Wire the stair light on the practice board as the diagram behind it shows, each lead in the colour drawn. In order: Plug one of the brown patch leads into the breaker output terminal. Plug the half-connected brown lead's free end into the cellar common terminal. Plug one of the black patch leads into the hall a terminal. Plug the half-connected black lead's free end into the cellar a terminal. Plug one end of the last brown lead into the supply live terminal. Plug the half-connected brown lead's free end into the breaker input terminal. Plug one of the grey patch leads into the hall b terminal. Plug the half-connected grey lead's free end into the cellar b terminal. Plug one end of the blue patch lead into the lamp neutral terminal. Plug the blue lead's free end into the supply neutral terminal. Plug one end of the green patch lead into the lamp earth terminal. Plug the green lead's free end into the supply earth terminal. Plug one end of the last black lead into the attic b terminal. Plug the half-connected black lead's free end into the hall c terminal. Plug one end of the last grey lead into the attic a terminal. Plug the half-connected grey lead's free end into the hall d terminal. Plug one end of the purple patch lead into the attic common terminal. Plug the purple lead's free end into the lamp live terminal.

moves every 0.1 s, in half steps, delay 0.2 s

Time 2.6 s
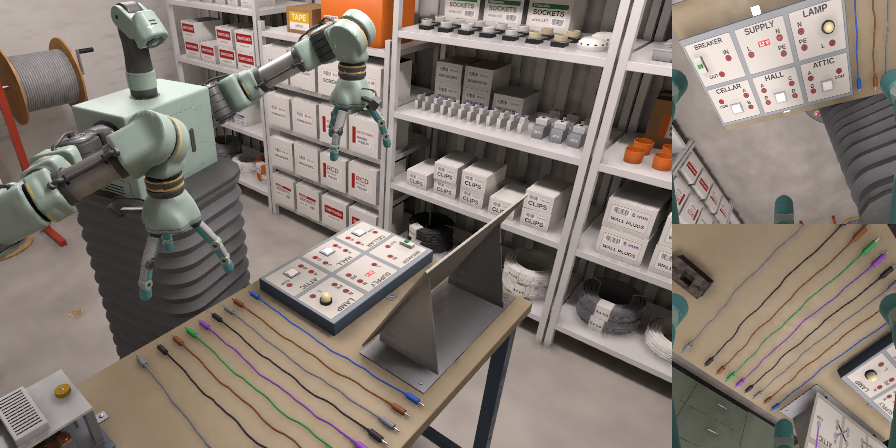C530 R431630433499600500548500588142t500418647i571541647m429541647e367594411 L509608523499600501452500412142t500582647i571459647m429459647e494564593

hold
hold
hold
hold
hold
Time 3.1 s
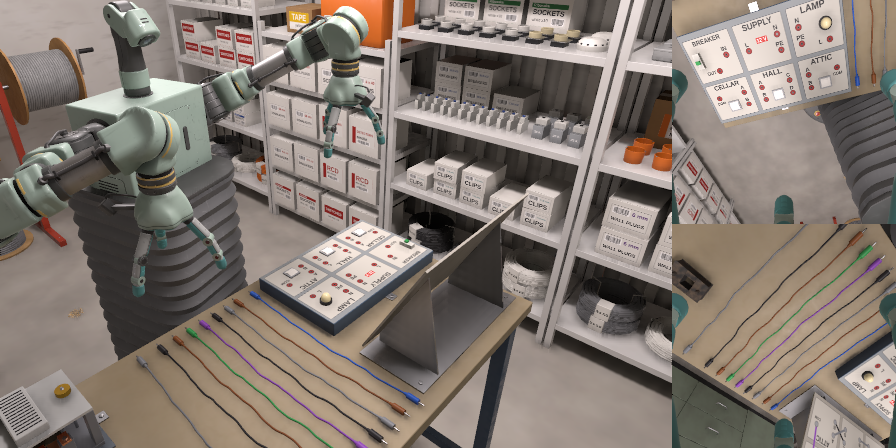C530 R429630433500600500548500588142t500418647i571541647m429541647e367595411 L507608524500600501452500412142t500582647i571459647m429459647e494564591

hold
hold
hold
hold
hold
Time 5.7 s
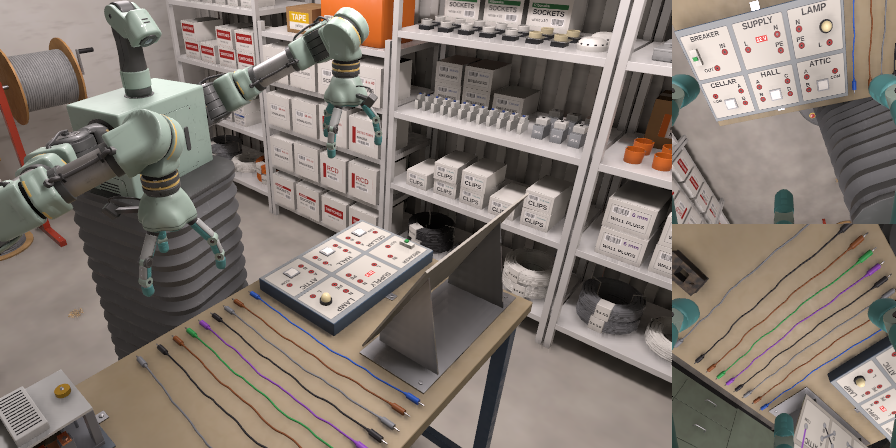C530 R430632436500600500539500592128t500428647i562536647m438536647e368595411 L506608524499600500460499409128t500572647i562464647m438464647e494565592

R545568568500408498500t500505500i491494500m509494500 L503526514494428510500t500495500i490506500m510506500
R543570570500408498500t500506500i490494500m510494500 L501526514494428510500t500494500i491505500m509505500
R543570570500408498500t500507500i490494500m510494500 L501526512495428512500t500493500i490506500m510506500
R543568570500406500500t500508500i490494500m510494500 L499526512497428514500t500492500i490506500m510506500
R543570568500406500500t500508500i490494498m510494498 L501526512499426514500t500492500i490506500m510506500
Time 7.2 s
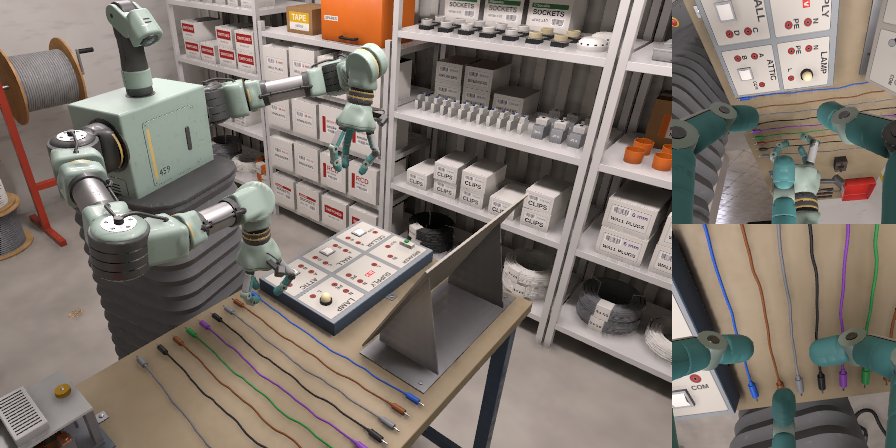C530 R459683476500600500402500481041t500470634i524514633m476514633e410614425 L508627531481596480594512469040t500533645i522487644m478487644e503592607

R509572520500432500500t500498499i501500500m500500501 L498528510507432524500
R507550514500452500500t500501498i503502502m497502502 L500526510509432526500
R502524506502474498500t500499500i508505505m492505505 L498526510509432528500
R500508502 L498526510509432528500
L498526508511434527500
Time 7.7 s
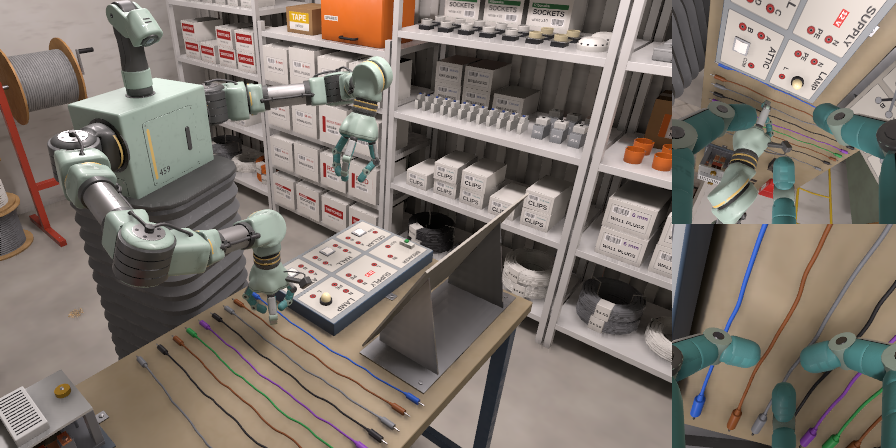C530 R462700481499600500427499432032t500474633i520511631m481511631e417621430 L508634533475593474593531522048t500533646i528484646m473484646e503601611

L498522508511440525500
L498518506509452522500
L498512506507468514500
L498504502502482508500
hold
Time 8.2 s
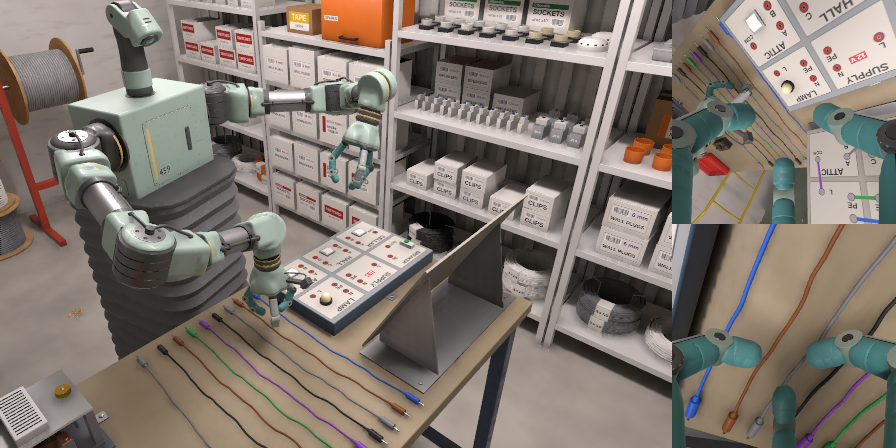C530 R462701481500600501428500430036t500474633i522513633m478513633e417622431 L509639534470590469565543562049t500533646i528484646m472484646e503609615

hold
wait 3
R496496500 L494496500
hold
hold
R496496500 L496496498
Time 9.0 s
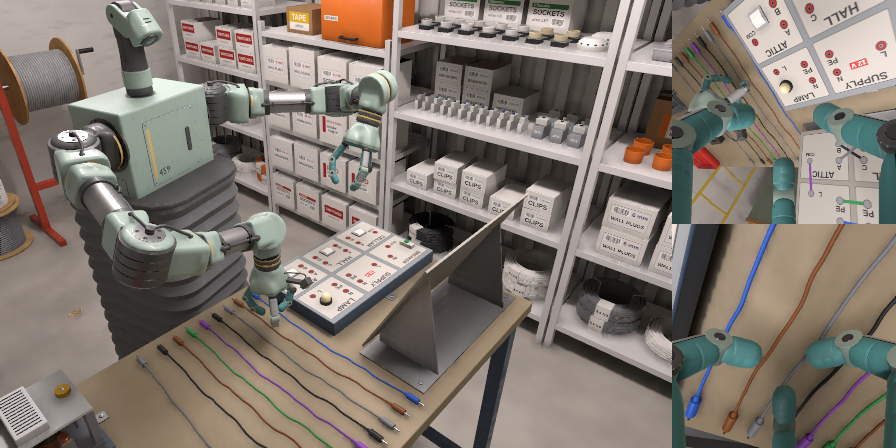C530 R462701481500600501428500430036t500474633i522513633m478513633e417622431 L509640535470590468561544566049t500533646i528484646m472484646e502611616

hold
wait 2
R500518496t500507500i496497500m505497500
R500540494
R500558494i496497500
R502560496t500503500i495498500m505497500
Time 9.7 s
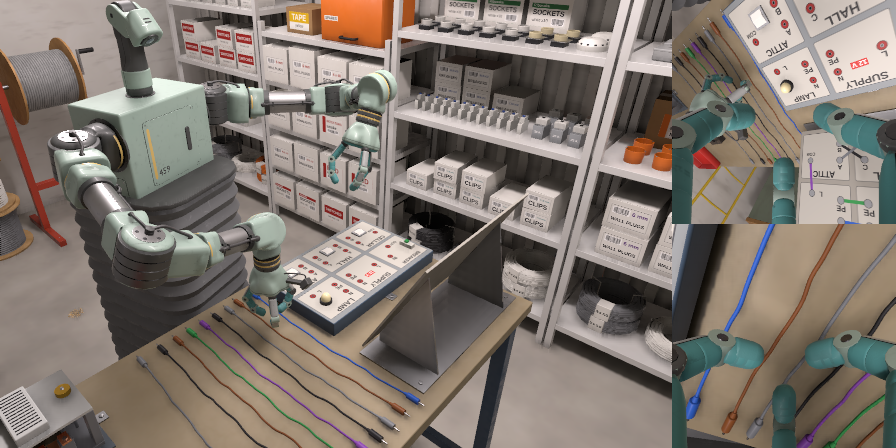C530 R462702481500600500428500431030t500478633i521512633m480512633e416622430 L508640534470590468561544566049t500533646i528484646m472484646e502611615

R500546498t500503500i495498500m505497500
R500530498t500503500i495498500m505497500
R498512500t500504500i496497500m505497500
Rt500504500i496497500m505497500
Rt500504500i496497500m504497500
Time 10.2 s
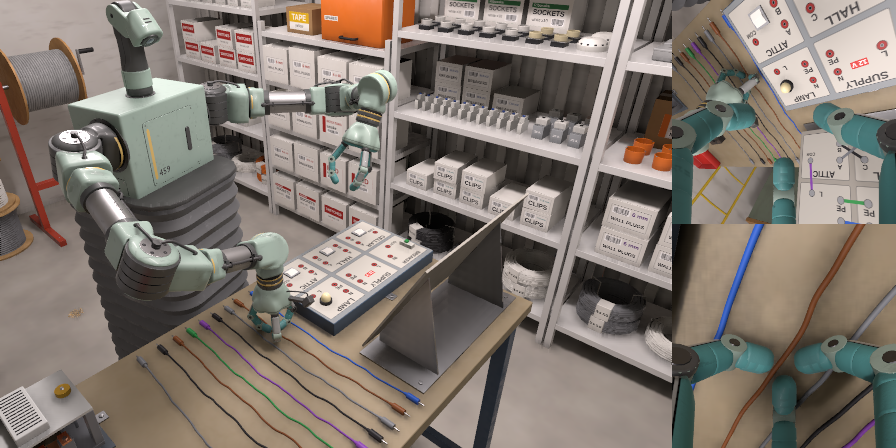C530 R462713480500600500428500431016t500484633i514508633m487508633e416630432 L508640534470590468561544566049t500533646i528484646m472484646e502611615

R496500500500498500500t500504500i496498500m504497500
Rt500505500i496498500m504497500
Rt500504500i496498500m504498500
Rt500505500i496498500m504498500
Rt500505500i495497500m505497500
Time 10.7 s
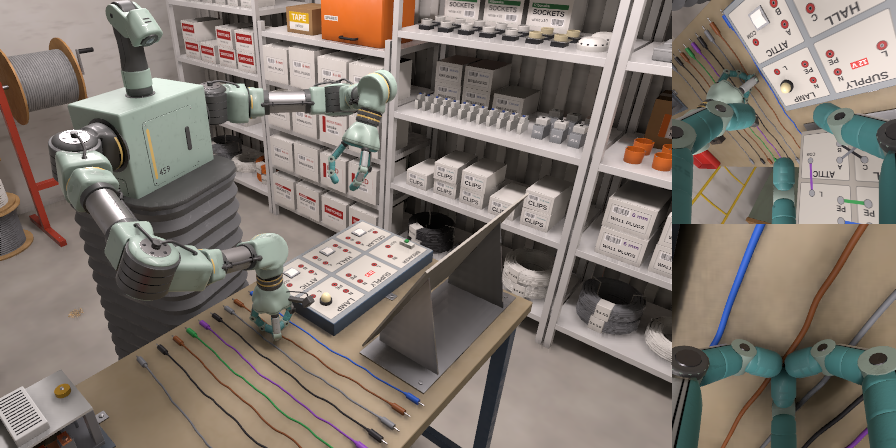C530 R462713480500600500429500430003t500490633i508505633m493504633e416630432 L508640534470590468561544566049t500533646i528484646m472484646e502611615

Rt500501499i498499499m502499499
R496504498t500504497i495497496m505496496
Rt500507495i492495493m509495493
Rt500508495i490494493m510494493
Rt500508495
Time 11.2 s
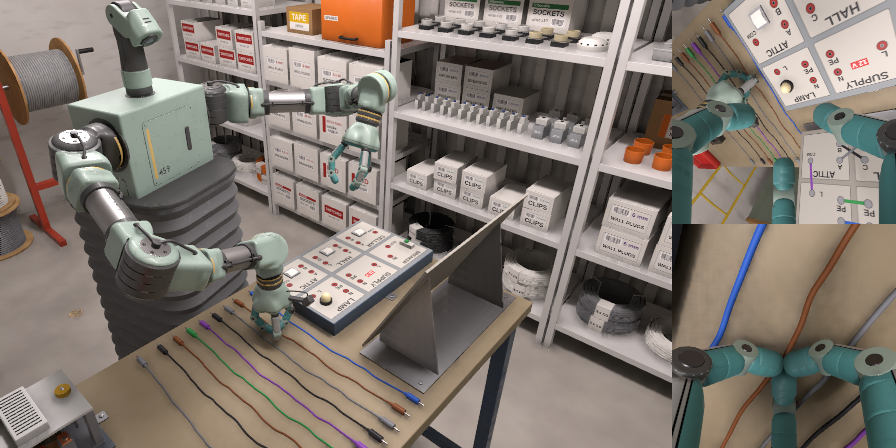C530 R463713480500600500429500430001t500491634i508504634m494504634e416630432 L508640534470590468561544566049t500533646i528484646m472484646e502611615

hold
hold
Ri491495493
hold
R496502498
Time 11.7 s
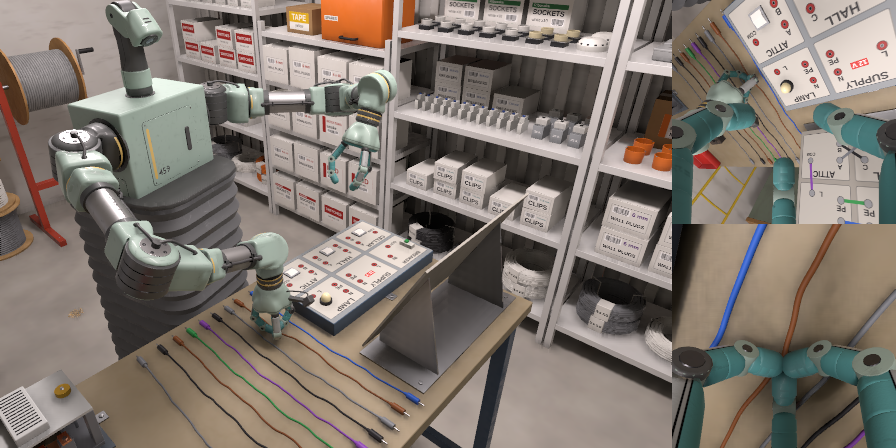C530 R463713480500600500429500430000t500491634i507504633m494504634e416630432 L508640534470590468561544566049t500533646i528484646m472484646e503611615

R496496498
R496484498500502500500
R500458496502508496500
R508428492506518492500
R517394483509532486500
R527372475515544481500
R540358466519554475500
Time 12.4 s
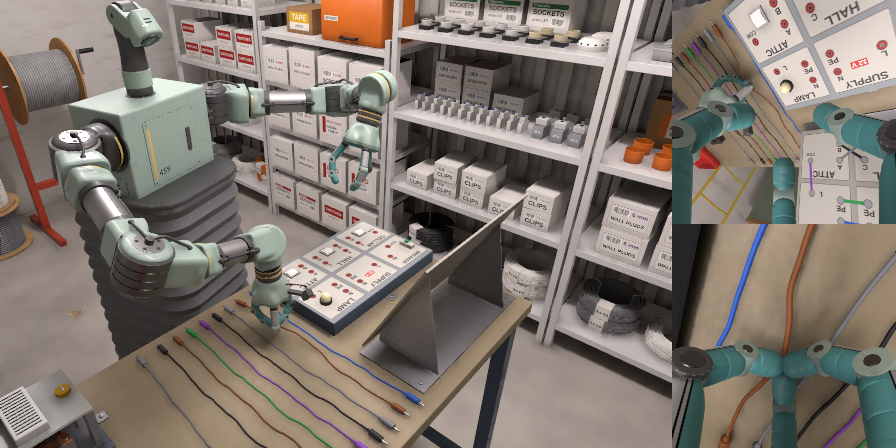C530 R464705479503600502424504435000t500491634i507504634m494504634e415627430 L509640534470590468561544566049t500533646i528484646m472484646e502611615

R548356460521558473500
R558360453519560473500m510494492 L494498494
R567366447519560473500 L489500489
R575374442521560473500 L481500473
R581380438521560473500 L472502459
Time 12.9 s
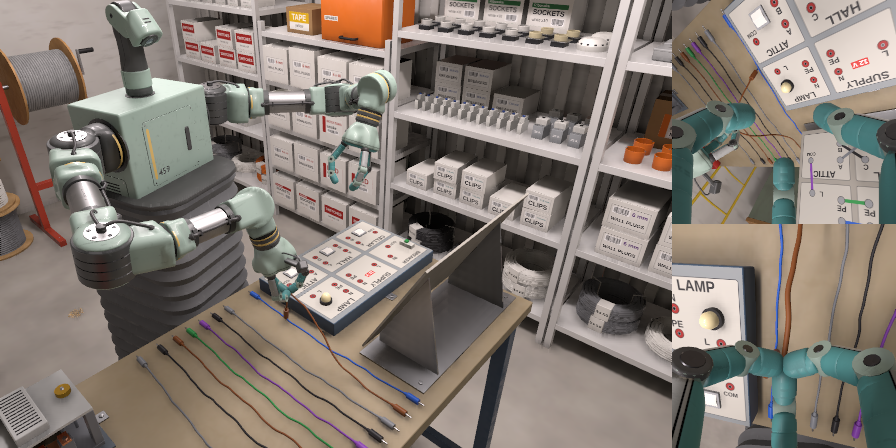C530 R475674471525596510407527474000t500491634i507504633m494504634e405616422 L508640534470590468561544566049t500533646i528484646m472484646e502611615

R587388434521560473500 L463502448
R593394429519562473500 L459504442
R599402427519562473500 L459504440
R602410425519560471500 L459504440
R608420423519560471500 L459504442
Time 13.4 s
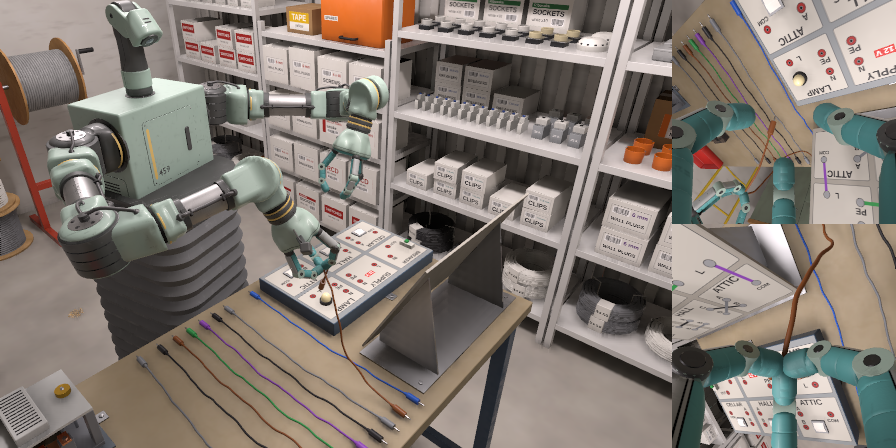C530 R496648456549587507415546524000t500491634i507504633m494504634e404609421 L502641524470590468561544566049t500533646i528484646m472484646e504612608

R612428420519560471500 L459504442
R616440418519560473500 L459504440
R616450416519560473500 L459504440e497516434
R608460423515554475500 L461504440
R593464435513546477500 L459504442
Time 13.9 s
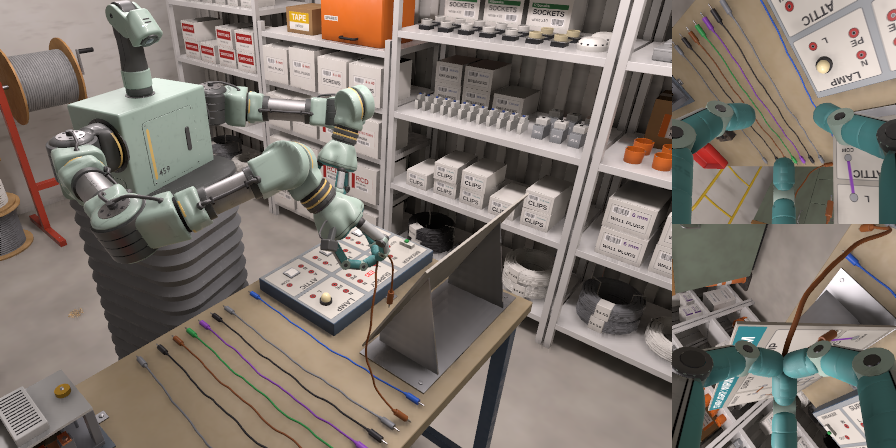C530 R522631437566575492447554566000t500491634i507504633m494504634e414606427 L493642510470590468561544566049t500533646i528484646m472484646e504614595

R562462457507532484500 L459504442
R533460478504518490500 L459504442
R510454492500508494500 L459504442
R500448500 L461504446
R494432504 L468502458
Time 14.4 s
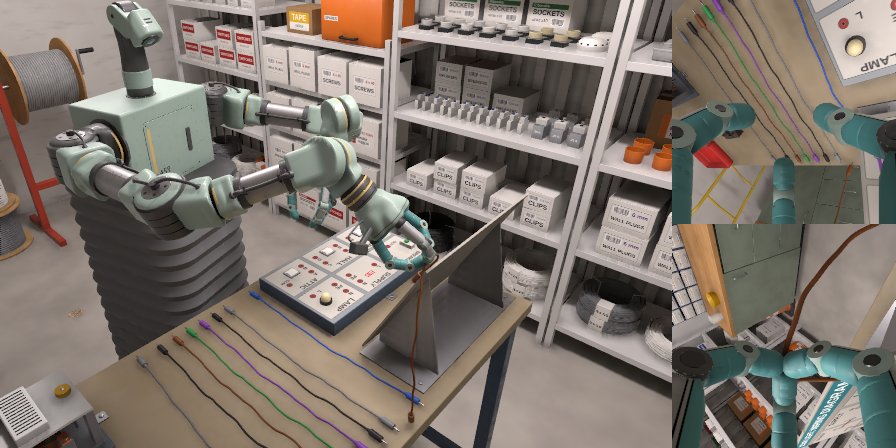C530 R539623425571567479475552582000t500491634i507504633m494504634e428603439 L484644496470590468561544566049t500533646i528484646m472484646e503617581

R492418508 L479500471
R487400513502502500500 L489498487
R479388523504502500500
R468380534506504498500 L498498502
R456378540508504498500
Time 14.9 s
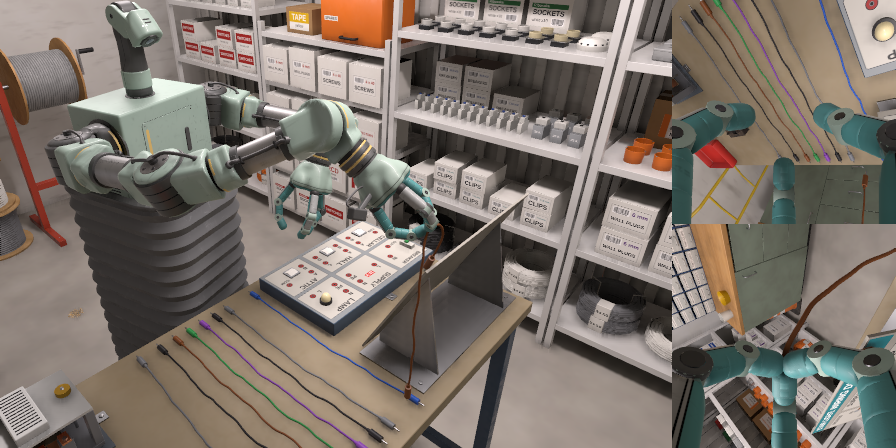C530 R538606425571567479476552582000t500491634i507504633m494504634e429593443 L479645488470590468561544566049t500533646i528484646m472484646e501617572

R444386549512506497500
R437398557514506497500
R427426568516508495500
R420452574518508495500
R410478584522510495500e460506460
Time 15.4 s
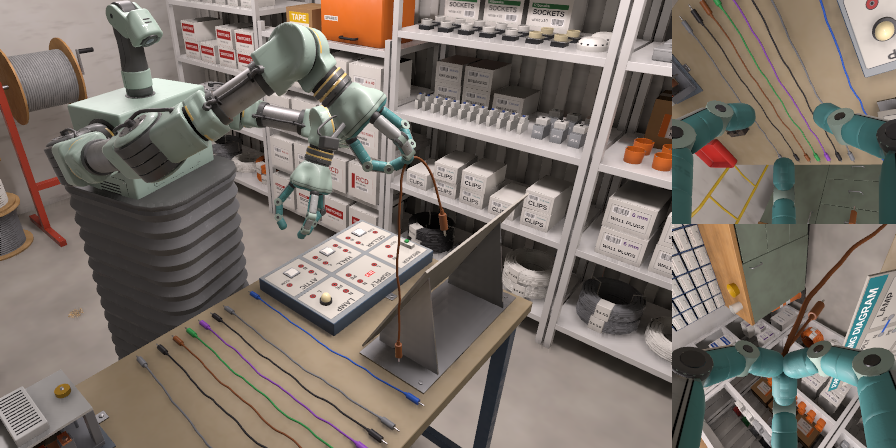C530 R527581435572567481481545587000t500491634i507504633m494504634e425578443 L479645488470590468561544566049t500533646i528484646m472484646e501617572

R400490593524510495500
R395498599526512495500
R391498601526512495500
R395498597526512495500
R402498593524510495500
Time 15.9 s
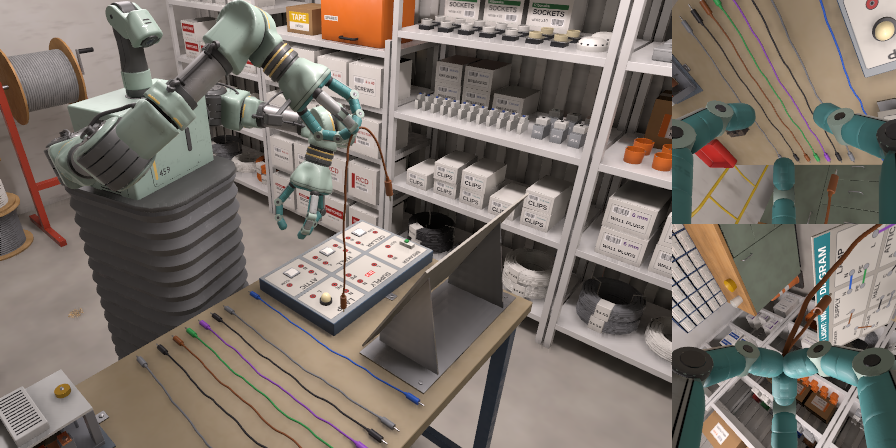C530 R506577455574566486491531595000t500491634i507504633m494504634e414577434 L479645488470590468561544566049t500533646i528484646m472484646e501617572

R414498582522508497500
R424498574518508497500
R433498563516506497500
R443498555514506497500
R452498544512504497500
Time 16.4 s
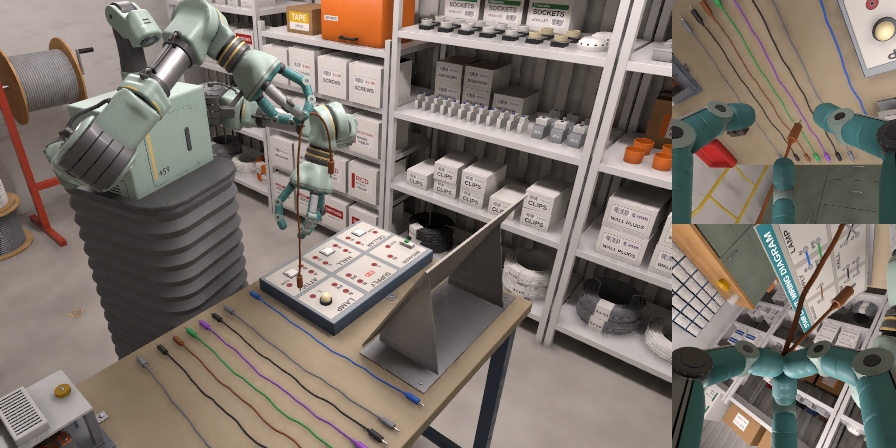C530 R486576474576565491499515599000t500491634i507504633m494504634e409575430 L479645488470590468561544566049t500533646i528484646m472484646e501617572

R462498536508504500500
R473498527506502500500
R483498519
R491498510502500500500
hold
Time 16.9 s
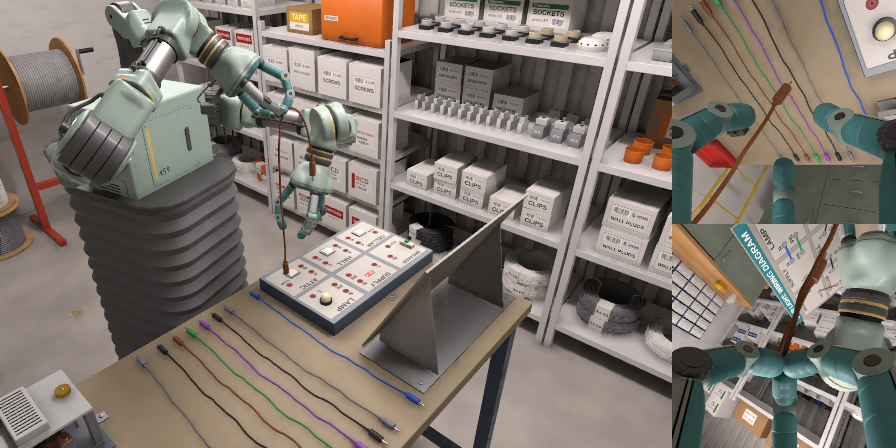C530 R477576482576564493503507600000t500491634i507504633m494504634e408573431 L479645488470590468561544566049t500533646i528484646m472484646e501617572

hold
hold
hold
hold
R498498506 L498498504
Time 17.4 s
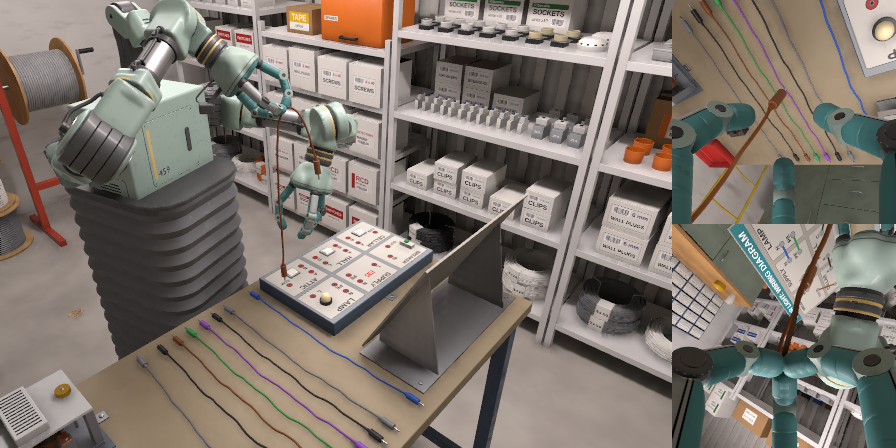C530 R477577483576564494503507600000t500491634i507504633m494504634e408573431 L479645488470590468561544566049t500533646i528484646m472484646e501617572

L500498506
hold
hold
hold
hold
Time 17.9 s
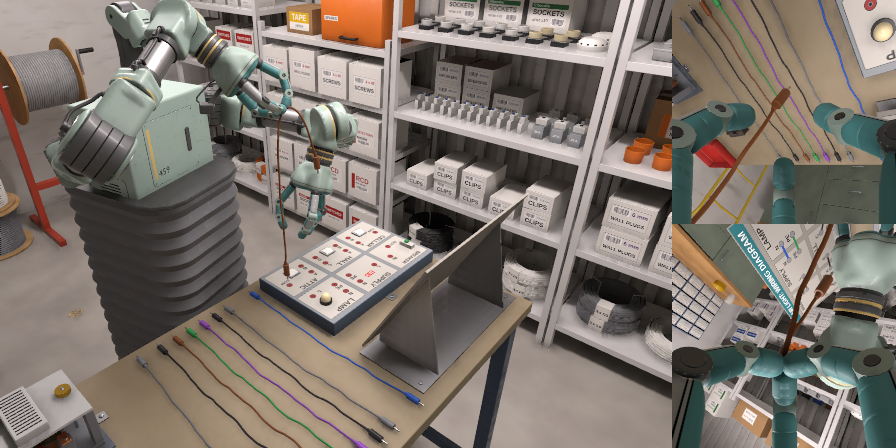C530 R477577483576564493503507600000t500491634i507504633m494504634e409573431 L479645488470590468561544566049t500533646i528484646m472484646e501617573

hold
hold
hold
hold
hold
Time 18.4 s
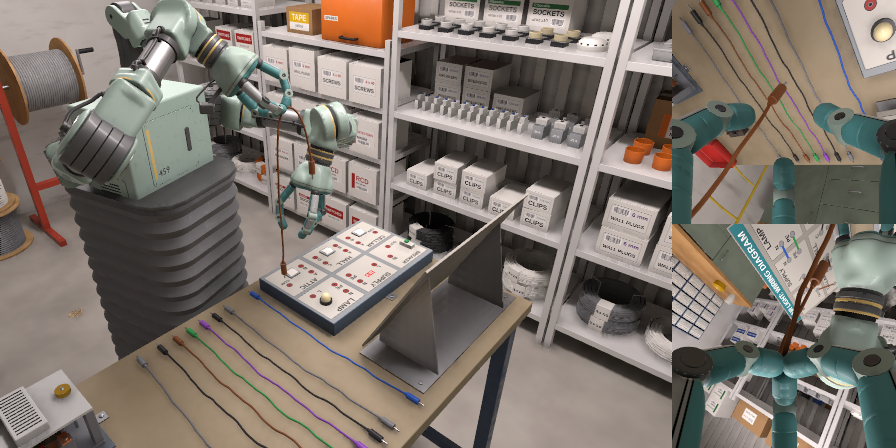C530 R477577483576564494503507600000t500491634i507504633m494504634e409573431 L479645488470590468561544566049t500533646i528484646m472484646e501617573

hold
hold
hold
hold
hold
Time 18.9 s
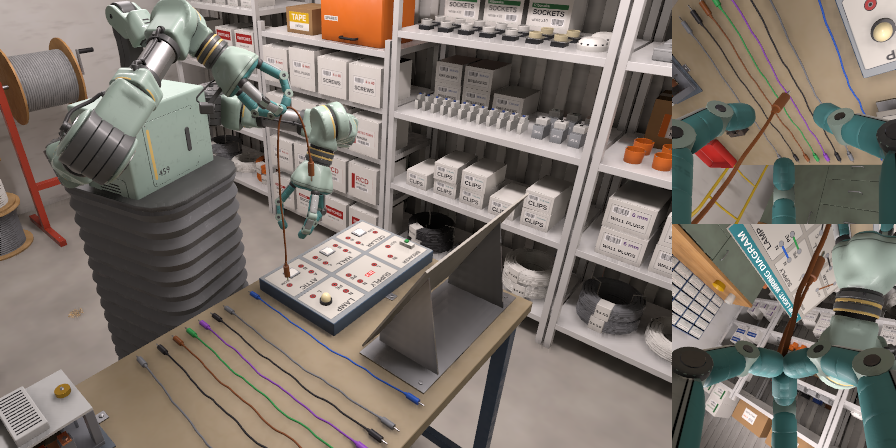C530 R477577483576564494503507600000t500491634i507504633m494504634e409573431 L479645488470590468561544566049t500533646i528484646m472484646e501617573

hold
hold
hold
hold
hold
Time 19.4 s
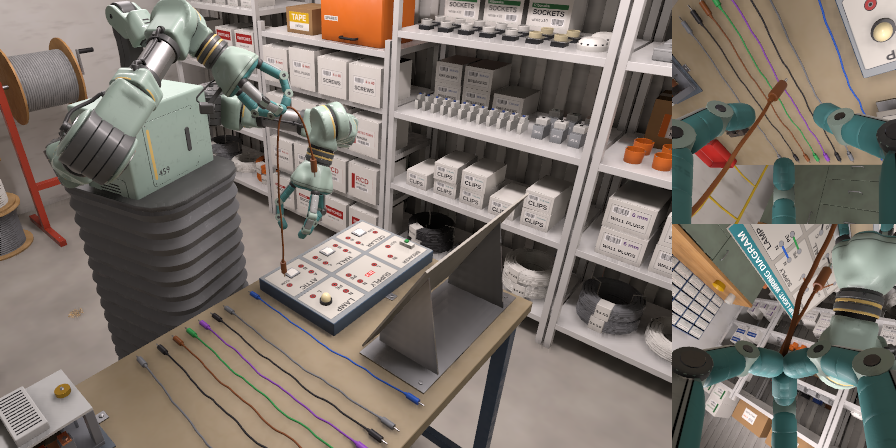C530 R477577483576564494503507600000t500491634i507504633m494504634e409573431 L479645488470590468561544566049t500533646i528484646m472484646e501617573

hold
hold
hold
hold
hold
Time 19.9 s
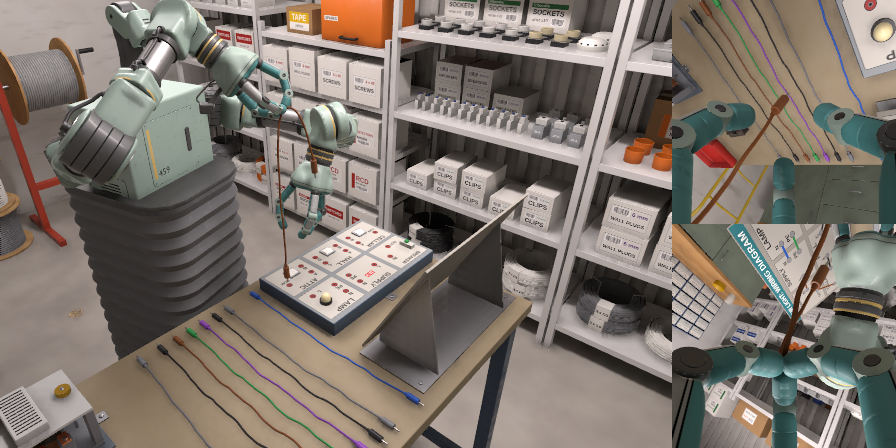C530 R477577483576564494503507600000t500491634i507504633m494504634e409573431 L479645488470590468561544566049t500533646i528484646m472484646e501617573

hold
hold
hold
hold
hold
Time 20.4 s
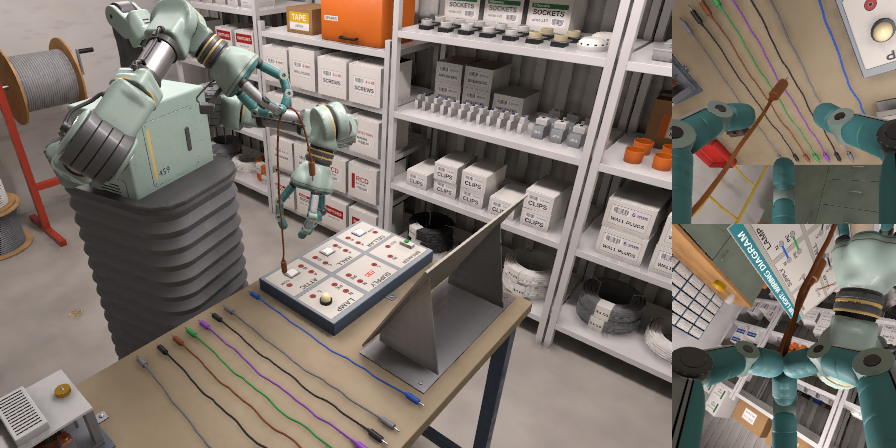C530 R477577483576564494503507600000t500491634i507504633m494504634e409573431 L479645488470590468561544566049t500533646i528484646m472484646e501617573

hold
hold
hold
hold
hold
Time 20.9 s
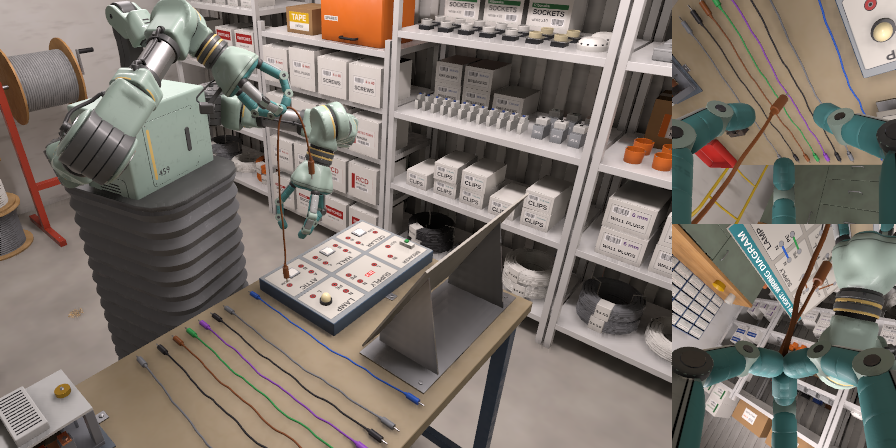C530 R477577483576564494503507600000t500491634i507504633m494504634e409573431 L479645488470590468561544566049t500533646i528484646m472484646e501617573

hold
hold
hold
hold
hold
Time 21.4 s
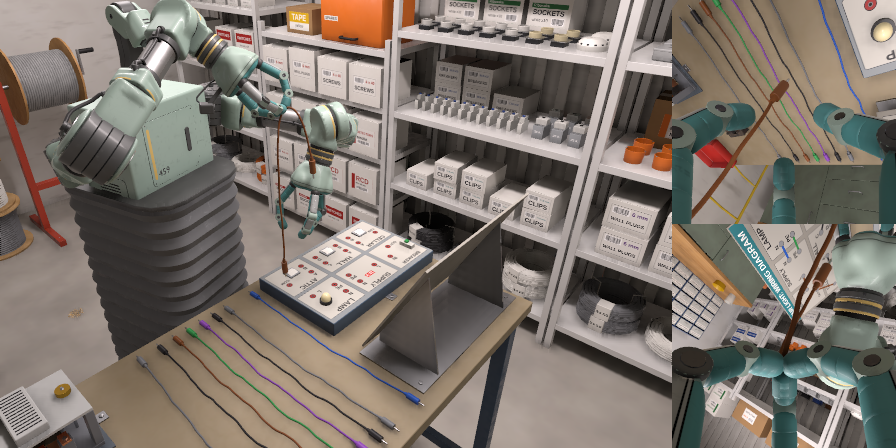C530 R477577483576564494503507600000t500491634i507504633m494504634e409573431 L479645488470590468561544566049t500533646i528484646m472484646e501617573

hold
hold
hold
hold
hold
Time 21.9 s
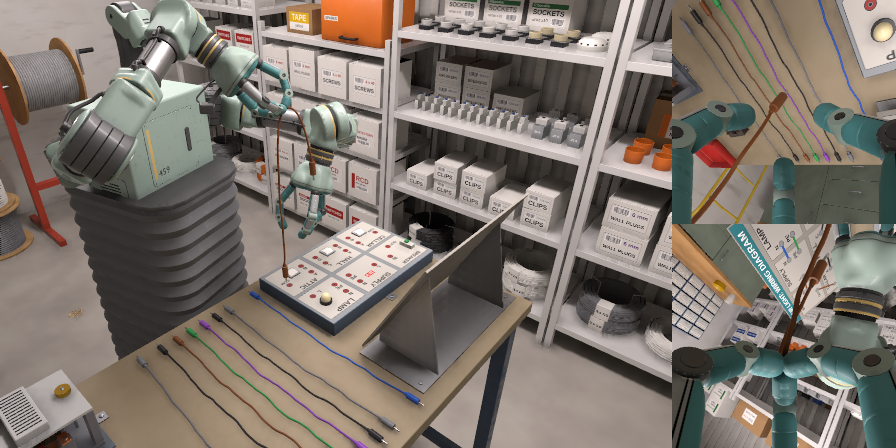C530 R477577483576564494503507600000t500491634i507504633m494504634e409573431 L479645488470590468561544566049t500533646i528484646m472484646e501617573

hold
hold
hold
hold
hold
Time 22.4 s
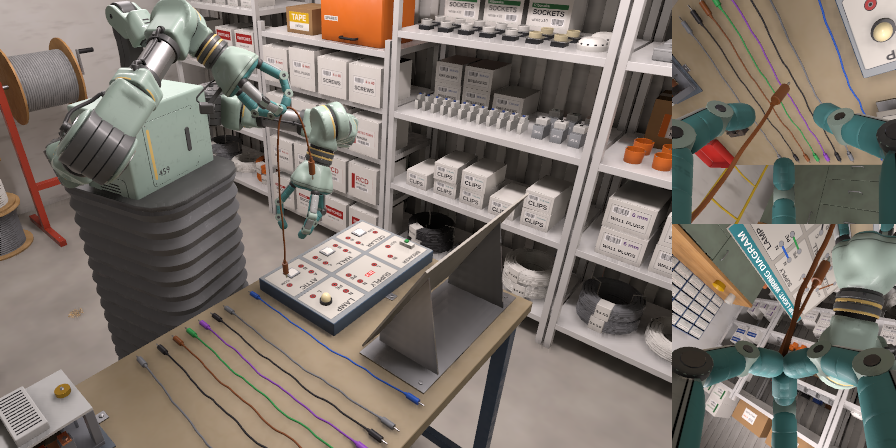C530 R477577483576564494503507600000t500491634i507504633m494504634e409573431 L479645488470590468561544566049t500533646i528484646m472484646e501617573

hold
hold
hold
hold
hold
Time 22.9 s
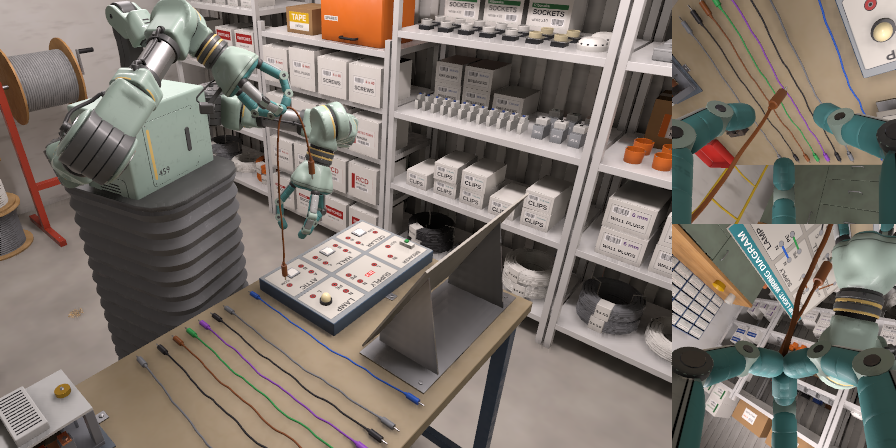C530 R477577483576564494503507600000t500491634i507504633m494504634e409573431 L479645488470590468561544566049t500533646i528484646m472484646e501617573

hold
hold
hold
hold
hold
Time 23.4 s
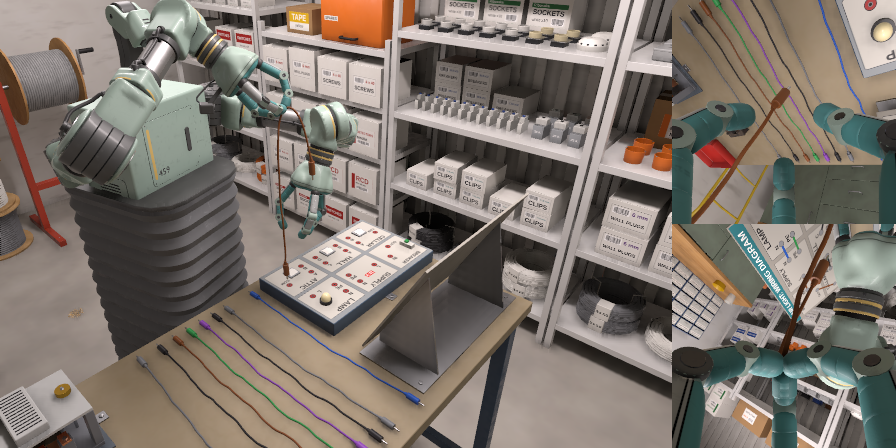C530 R477577483576564494503507600000t500491634i507504633m494504634e409573431 L479645488470590468561544566049t500533646i528484646m472484646e501617573

hold
hold
hold
hold
hold
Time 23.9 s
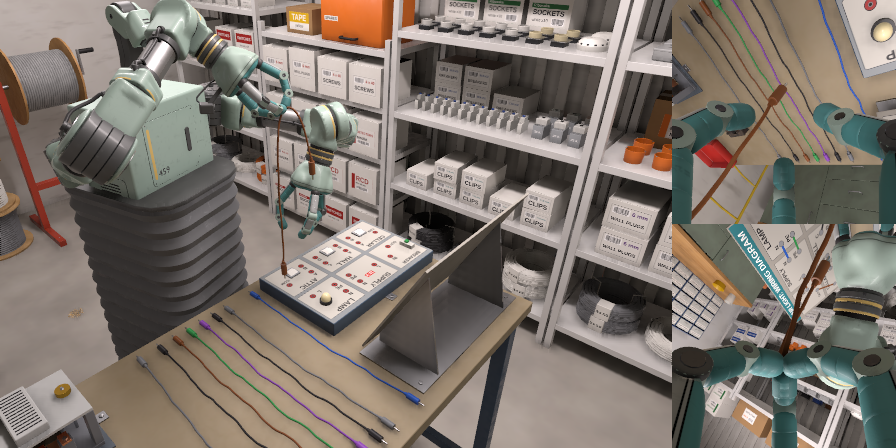C530 R477577483576564494503507600000t500491634i507504633m494504634e409573431 L479645488470590468561544566049t500533646i528484646m472484646e501617573

hold
hold
hold
hold
hold
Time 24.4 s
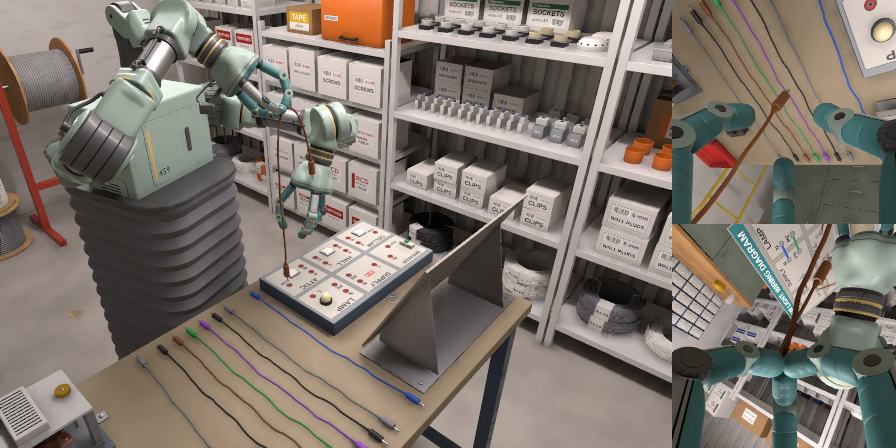C530 R477577483576564494503507600000t500491634i507504633m494504634e409573431 L479645488470590468561544566049t500533646i528484646m472484646e501617573

hold
L492508494t500495500i496502500m504502500
L483522485t500489500i490505500m510506500
L475542473t500489500i490506500
L470554465t500495500i496503500m504502500
